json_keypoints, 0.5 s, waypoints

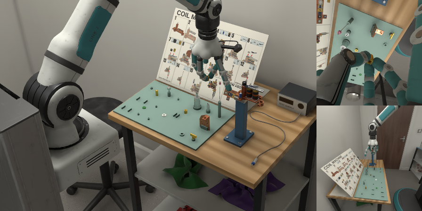R 644 11 217, 0 1 -100, -89 46 1, 6, tips 0 -9 146, 100 -32 140, 7 10 146, -7 9 146, -90 -29 145. Base. Camera -444 -944 1162, 54 60 -59, 71 -70 -6
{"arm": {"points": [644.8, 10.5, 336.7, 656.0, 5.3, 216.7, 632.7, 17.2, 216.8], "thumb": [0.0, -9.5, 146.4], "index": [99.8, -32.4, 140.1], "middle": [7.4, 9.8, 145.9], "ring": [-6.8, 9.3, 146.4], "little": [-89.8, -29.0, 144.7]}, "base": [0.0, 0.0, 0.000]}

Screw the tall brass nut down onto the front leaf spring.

{"arm": {"points": [670.5, -111.9, 386.9, 678.7, -115.8, 266.9, 661.1, -106.5, 267.0], "thumb": [0.0, 5.7, 137.1], "index": [99.7, -32.3, 140.5], "middle": [-2.3, -0.4, 137.9], "ring": [2.7, -2.2, 137.5], "little": [-88.8, -29.0, 144.7]}}
